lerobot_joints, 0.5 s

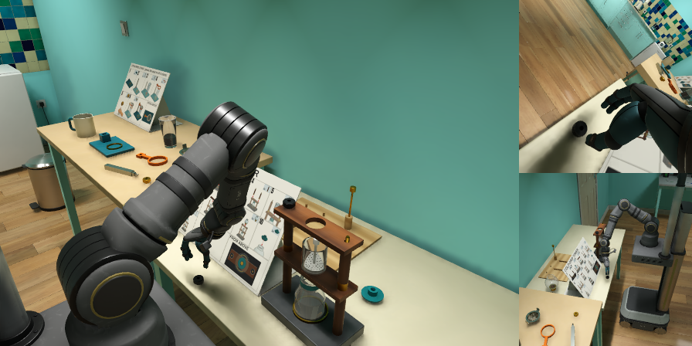R joints 5 53 35 111 28 23 -112, 347 266 76, -2 0 -100, -24 97 1, 48, tips 12 9 104, 18 70 105, 4 70 106. Torso joints 569. Base. Camera -42 -431 708, 59 68 -44, 75 -66 -1
{"j1.pos": 4.9, "j2.pos": 52.5, "j3.pos": 34.8, "j4.pos": 110.7, "j5.pos": 27.8, "j6.pos": 23.2, "j7.pos": -111.7, "grip.pos": 60, "thumb_x.pos": 12.4, "thumb_y.pos": 9.1, "thumb_z.pos": 104.1, "index_x.pos": 18.1, "index_y.pos": 69.7, "index_z.pos": 105.4, "middle_x.pos": 4.0, "middle_y.pos": 69.8, "middle_z.pos": 105.5, "t1.pos": 568.8, "forward.pos": 0.0, "left.pos": 0.0, "turn_left.pos": 0.0}

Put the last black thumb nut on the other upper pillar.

{"j1.pos": 4.5, "j2.pos": 56.1, "j3.pos": 34.3, "j4.pos": 109.4, "j5.pos": 26.6, "j6.pos": 21.0, "j7.pos": -113.7, "grip.pos": 60, "thumb_x.pos": 12.5, "thumb_y.pos": 9.2, "thumb_z.pos": 104.1, "index_x.pos": 17.3, "index_y.pos": 70.4, "index_z.pos": 105.5, "middle_x.pos": 4.0, "middle_y.pos": 70.0, "middle_z.pos": 105.5, "t1.pos": 568.8, "forward.pos": 0.0, "left.pos": -0.1, "turn_left.pos": 0.0}
